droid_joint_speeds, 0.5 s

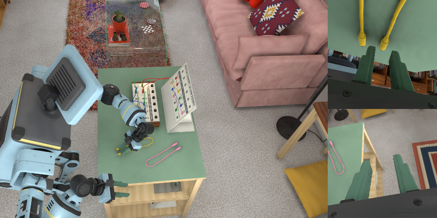R joints 96 95 -31 137 -100 68 43, 459 -377 1067, 81 7 -58, 9 -100 1, 34. L joints 103 5 -76 66 -72 102 -100, 452 -32 783, -63 -20 -75, 30 -95 0, 23. Torso joints 312. Base. Camera 458 -878 2350, 14 58 -81, 99 -12 8

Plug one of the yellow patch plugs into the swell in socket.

[0.00, 0.00, 0.00, 0.00, 0.00, 0.00, 0.00, 0.69, -0.05, -0.01, -0.03, -0.03, -0.05, -0.05, -0.03, 0.79, 0.000, 0.000, 0.000, 0.000]
